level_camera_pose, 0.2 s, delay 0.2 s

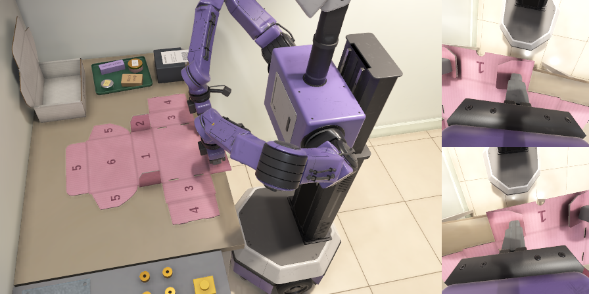R -12 1019 950, 17 98 -11, 23 -15 -96, 0. L 24 1019 799, 11 98 18, 23 15 -96, 0. Base. Camera 1047, 3 77 64, 100 -4 0
R497755487517598489523485404000 L506755450511598518523515404000 B500500500

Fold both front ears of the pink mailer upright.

R497756487517598488523484404000 L506756450510598518523515404000
